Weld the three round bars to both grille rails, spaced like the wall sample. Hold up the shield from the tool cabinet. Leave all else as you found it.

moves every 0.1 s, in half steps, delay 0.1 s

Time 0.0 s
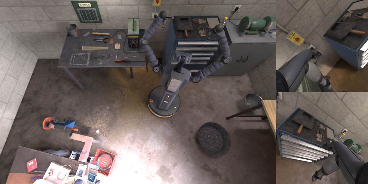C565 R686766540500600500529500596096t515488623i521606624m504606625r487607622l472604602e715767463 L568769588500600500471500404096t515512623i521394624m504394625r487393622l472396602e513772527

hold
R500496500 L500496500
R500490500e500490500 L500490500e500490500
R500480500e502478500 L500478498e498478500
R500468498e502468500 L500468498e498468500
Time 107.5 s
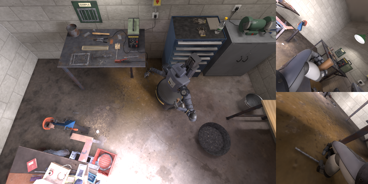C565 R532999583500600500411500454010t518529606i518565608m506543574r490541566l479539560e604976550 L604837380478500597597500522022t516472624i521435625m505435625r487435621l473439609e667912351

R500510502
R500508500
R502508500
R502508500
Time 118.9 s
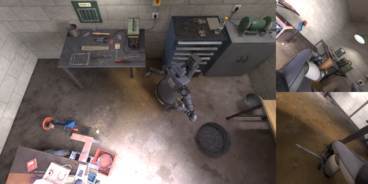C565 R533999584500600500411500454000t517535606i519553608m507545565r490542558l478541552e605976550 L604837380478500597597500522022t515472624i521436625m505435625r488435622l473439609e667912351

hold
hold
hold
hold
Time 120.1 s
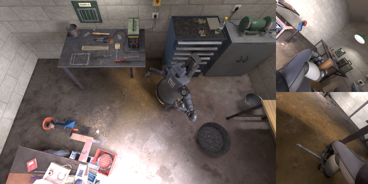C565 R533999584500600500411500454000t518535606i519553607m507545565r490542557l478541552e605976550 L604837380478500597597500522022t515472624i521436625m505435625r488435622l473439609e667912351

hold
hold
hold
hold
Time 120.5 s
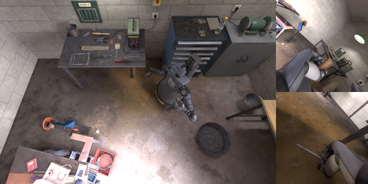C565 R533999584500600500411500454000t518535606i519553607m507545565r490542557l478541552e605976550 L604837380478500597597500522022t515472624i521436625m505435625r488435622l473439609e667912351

hold
hold
hold
hold
hold
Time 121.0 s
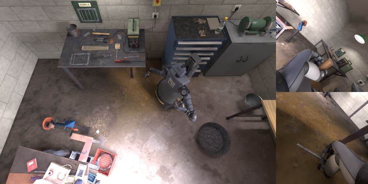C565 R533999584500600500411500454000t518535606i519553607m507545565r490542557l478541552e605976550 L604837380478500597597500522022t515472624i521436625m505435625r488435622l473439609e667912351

hold
Lt505463483i499521492m500512495r500506498
hold
hold
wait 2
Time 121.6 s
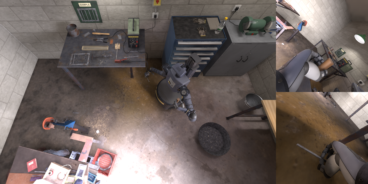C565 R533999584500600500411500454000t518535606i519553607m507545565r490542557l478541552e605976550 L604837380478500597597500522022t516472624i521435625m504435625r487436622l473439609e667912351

hold
hold
R500514500
R500528500
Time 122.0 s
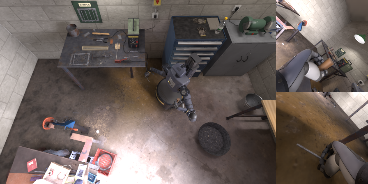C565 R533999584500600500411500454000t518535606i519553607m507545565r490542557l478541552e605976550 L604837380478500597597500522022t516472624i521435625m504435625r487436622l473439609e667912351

R500534500
R500532500
R500528500
R500524500
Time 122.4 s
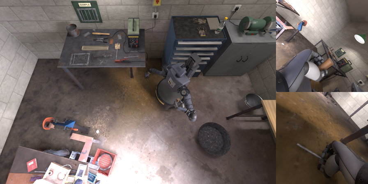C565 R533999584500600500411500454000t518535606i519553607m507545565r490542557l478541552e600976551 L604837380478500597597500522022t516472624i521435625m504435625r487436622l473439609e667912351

R500520500
R500516500t500502499i501496498
R500510500t500501500i500499500
Rt500499500i500501500
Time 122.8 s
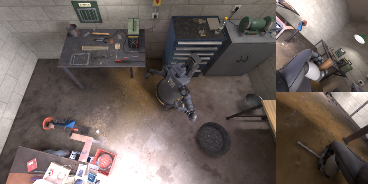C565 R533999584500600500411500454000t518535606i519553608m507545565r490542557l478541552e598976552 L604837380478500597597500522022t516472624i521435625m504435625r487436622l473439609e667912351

Rt500498500i500502500
Rt500496500i499504500
Rt500495500i499505500
Rt500495500i499510500m500499504r500499504l501498502
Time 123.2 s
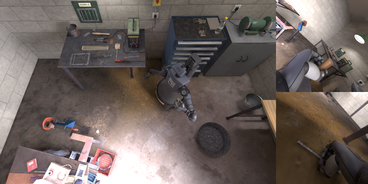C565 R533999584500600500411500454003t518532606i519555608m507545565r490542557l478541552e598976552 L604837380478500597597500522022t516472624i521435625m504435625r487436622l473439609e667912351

Rt500498500i499508500m500500506l500499504
Rm499500506
Rm499499505r500500502l500500503
R500498500r500500502
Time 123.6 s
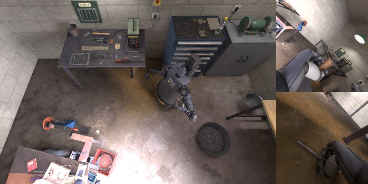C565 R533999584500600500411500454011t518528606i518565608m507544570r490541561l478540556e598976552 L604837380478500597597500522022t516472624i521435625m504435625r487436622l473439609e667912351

R500484500m500500502l500500502 Lt503463483
R500470500r500500502
R500460500t499500500m500500501r500500502
R502458500m500500501l501500501
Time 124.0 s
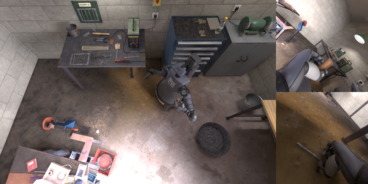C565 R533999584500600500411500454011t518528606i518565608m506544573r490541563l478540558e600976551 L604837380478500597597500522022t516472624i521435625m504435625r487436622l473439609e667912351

R500458500r500499501
R500464500r500499501l501499501e515500490
R500480498r500499501
hold
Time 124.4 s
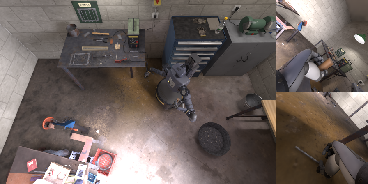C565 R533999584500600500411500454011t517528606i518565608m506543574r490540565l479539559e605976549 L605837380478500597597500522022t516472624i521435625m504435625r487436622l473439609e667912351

hold
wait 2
Rt500500501i500501502m500500501
Rt501494509i499509511m500501510
Rt502479517i501523517m499509531
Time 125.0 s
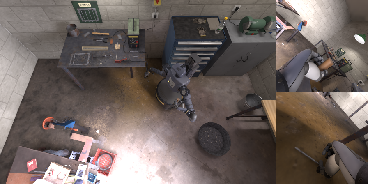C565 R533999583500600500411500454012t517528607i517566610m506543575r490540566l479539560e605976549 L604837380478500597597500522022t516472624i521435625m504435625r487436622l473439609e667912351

Rt501470515i504534512m499537546
Rt499471507i504526504m501559536
Rt498480500i505511500m501544517
Rt497490499i504505499m501526502
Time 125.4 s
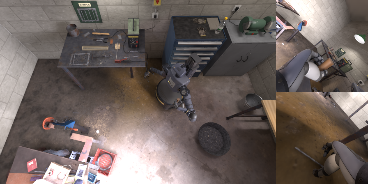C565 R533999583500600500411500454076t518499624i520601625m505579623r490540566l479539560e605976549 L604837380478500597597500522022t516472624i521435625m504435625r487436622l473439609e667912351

Rt498495499m500511499
hold
Ri500501500
hold
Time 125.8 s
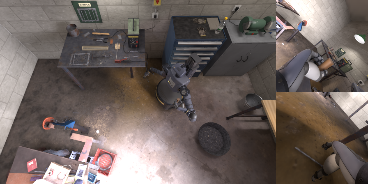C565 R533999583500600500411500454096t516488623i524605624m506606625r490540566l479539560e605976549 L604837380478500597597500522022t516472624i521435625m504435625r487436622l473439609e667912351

hold
R500502500t499507502i500498501m500496501
R502504500500502500500t499515501i500490501m500488500
R500504500t500515501i500489501m500488500
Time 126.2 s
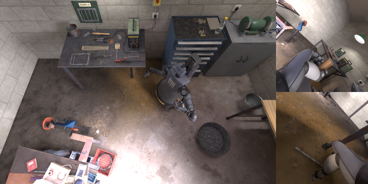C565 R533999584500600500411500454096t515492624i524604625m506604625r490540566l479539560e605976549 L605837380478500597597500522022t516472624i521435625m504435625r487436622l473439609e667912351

R502504500t500510500i500488500m500488500
R502506500t500509499i500489499m500488500
R502506500500502500500t500512500i500489500m500488500
R500504500t500512500i500488500m500488500
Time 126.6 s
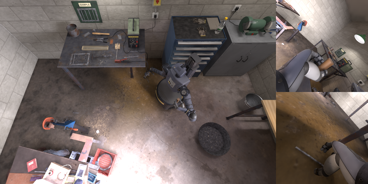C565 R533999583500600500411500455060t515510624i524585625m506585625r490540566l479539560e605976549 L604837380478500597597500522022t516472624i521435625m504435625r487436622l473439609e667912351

R500504498t500511500i500487500m500488500 Lt502463483r501505499
R500506498t500509500i500488500m500488500
R502506500t500509500i500488500m500488500
R502504500500502500500t500509500i500495500m500495500
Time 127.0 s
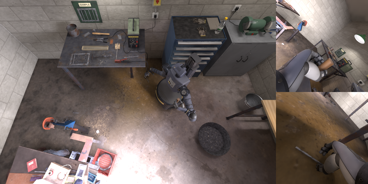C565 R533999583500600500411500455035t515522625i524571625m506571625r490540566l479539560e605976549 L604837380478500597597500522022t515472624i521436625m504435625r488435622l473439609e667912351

R502504500t500504500i500495500m500496500
R502506498t500500499i500499500m500499500
Rt500504499i500496499m500496499r500500499l500500499
R500504500500502500500t500502500i500499500m500499500r500500501l499500500
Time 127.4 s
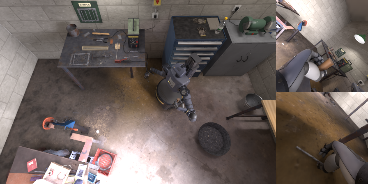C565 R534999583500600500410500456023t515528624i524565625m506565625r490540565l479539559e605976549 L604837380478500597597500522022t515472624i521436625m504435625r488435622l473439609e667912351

R500506500t500503500i500498500m500499500r499500500l500500499
R502506500t501505499i499497500m500497500r500500497l501500498
R502504500t500499500i500501500m501500500r500500501l501500500
R502504500500502500500i500502500r500500501l500500501
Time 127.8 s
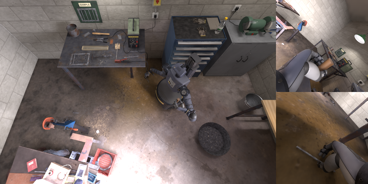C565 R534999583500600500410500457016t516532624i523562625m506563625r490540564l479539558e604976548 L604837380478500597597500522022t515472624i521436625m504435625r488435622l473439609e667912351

R500506500m500502500
R500506498
R500504498
R502504500500502500500
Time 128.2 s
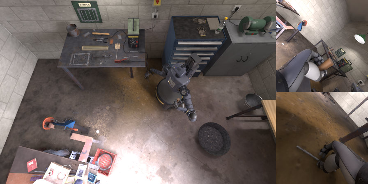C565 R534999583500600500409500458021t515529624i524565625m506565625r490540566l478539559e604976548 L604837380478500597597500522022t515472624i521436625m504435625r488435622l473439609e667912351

R502504500
hold
hold
hold
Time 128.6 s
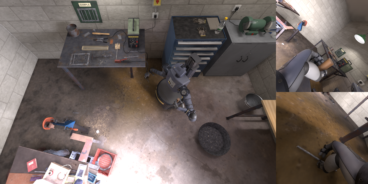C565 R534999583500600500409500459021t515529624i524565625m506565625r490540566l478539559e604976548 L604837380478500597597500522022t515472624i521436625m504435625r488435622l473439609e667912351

R500506500
R500512500
R500514500
R498512500 Lt504463483m500511495r501507498
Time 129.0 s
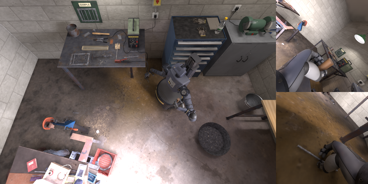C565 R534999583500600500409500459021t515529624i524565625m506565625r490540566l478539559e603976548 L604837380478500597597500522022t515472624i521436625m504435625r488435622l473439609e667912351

R500508500
hold
Rt499504500i500497500m500496500
Rt499505500i500496500
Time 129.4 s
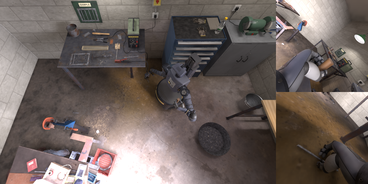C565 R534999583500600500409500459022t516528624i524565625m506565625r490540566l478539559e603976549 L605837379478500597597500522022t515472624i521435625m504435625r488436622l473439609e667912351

Ri500495500m500495500
R500506498t499505500i500495500m500495500
Rt499506500i500495500m500495500
Ri500495500m500495500
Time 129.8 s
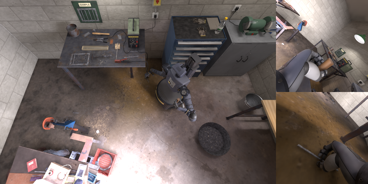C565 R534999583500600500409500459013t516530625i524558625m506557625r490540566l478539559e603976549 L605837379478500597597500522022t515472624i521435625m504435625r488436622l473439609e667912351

Rt499508499i500495500m500495500
Rt499510499i500495500m500501500
Rt499510499i500495500
Rt499511499
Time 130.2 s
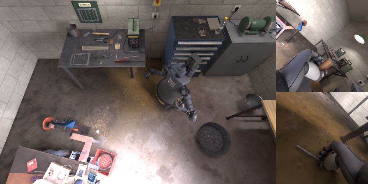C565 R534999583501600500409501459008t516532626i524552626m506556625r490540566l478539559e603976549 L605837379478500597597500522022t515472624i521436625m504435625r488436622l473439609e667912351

Rt499510497m500498499
Rt499514496i499497499m500495499r500500499l500500499
Rt499515495i499496498m500495498r500500497l501500498
Rm500496499l501500497
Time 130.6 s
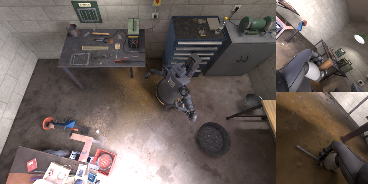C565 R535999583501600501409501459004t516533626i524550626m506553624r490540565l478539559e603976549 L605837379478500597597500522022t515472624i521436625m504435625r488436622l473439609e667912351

Rt500514496r500500497
R497506496l500501498
R497500496r500501498
R497494496l500501498
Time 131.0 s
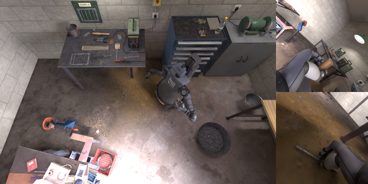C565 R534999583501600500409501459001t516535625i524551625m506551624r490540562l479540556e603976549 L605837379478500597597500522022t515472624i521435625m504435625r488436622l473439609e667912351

R500488498t501510497i498495498m500498499r500501498
R500486500
R500482502t501507498i499497499r500501499
R502480502t501508497i499496499r500501499l500500499
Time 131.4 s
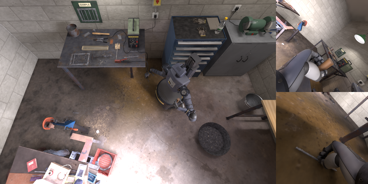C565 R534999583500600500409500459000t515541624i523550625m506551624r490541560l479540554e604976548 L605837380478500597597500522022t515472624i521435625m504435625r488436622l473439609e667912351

R502478500t501509497r500501498l500501499
R500476500t501510497i499495498m499497499l500501498
R500474500r500501498
R500476500
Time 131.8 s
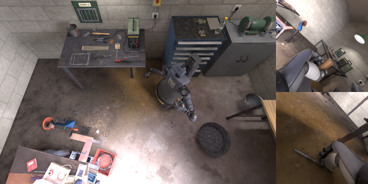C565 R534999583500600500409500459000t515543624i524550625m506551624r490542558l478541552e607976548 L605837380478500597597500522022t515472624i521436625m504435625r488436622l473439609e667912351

R500486500t501502499i499498499m501500500r499501498l500501499
R500496500r499500500l501500500
Rr500499502l501499502
Rm500499500r500499503
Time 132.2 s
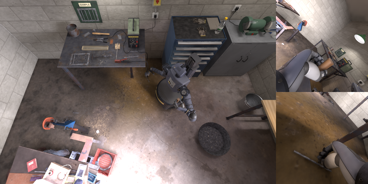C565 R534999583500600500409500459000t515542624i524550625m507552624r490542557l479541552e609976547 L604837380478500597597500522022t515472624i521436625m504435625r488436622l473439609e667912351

hold
Rt500498501i501506502m499497497
Rt499481503i500524504m498490485r500499501l500500501
Rt499467503i496541502m499487468r500498503l500500502
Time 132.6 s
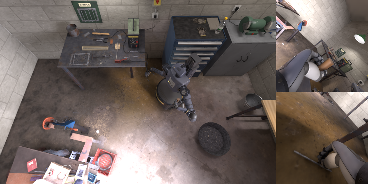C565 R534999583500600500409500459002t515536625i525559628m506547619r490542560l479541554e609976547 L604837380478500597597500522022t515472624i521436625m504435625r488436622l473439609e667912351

Rt500457499i492543497m500494460r500499505l501498503
Rt501466496i493529495m501503469l501498503
Rt501479496i495515496m501505485r500501503l500499504
Rt500490498m501503495r500500502l500500502
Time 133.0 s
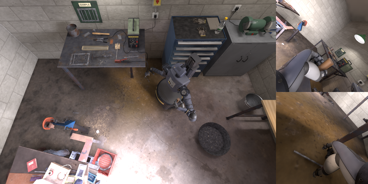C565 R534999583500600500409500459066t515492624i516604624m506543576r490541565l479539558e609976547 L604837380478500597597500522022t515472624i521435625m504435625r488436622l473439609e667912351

hold
Rl500500501
R500502500t500512501i500493501m500500499
R500504500t500516500i500489502
R500506500t500514497i500487501
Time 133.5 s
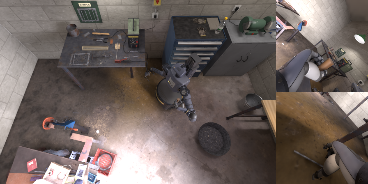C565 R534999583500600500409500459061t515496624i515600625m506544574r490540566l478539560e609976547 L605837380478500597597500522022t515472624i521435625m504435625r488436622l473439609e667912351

R500508500500498500500t500511491i500487492
R500508502t501512484i500489489
R500506502t501510487i501489484
R500506502t501511491i501490489
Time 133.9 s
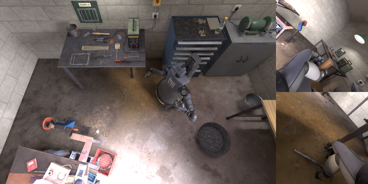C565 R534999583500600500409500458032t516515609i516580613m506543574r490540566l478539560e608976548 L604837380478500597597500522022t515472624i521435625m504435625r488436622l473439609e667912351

R500508502t501510497i501490494
R500508500500498500500t501512499i501491499
R500506500t500504500i500499500
R500506500t499500499i500497499m500500499r500500499l501500499
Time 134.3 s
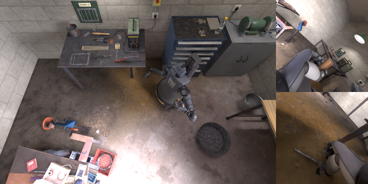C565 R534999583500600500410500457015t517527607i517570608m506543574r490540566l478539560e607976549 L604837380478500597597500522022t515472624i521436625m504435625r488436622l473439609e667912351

R500506502t500498500i501495500m500500501r500500501l501500500
R500508502t500501500i500495500m500500501
R500508502t501503500i501496500
R502506500500498500500t500502500i500499500
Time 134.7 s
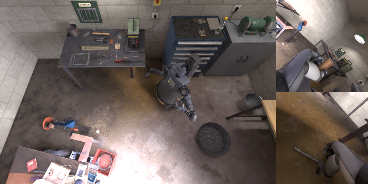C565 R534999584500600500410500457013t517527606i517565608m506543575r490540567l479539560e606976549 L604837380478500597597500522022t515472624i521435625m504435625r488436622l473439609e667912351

R502506500t501504498i501495498m500500498r500500498l500500499
R500508500t500501500i500499500m500500499r500500499l500501500
R500508502t500501500i500498500
R500506502t501505498i501495498m500500498r500500498l500500498
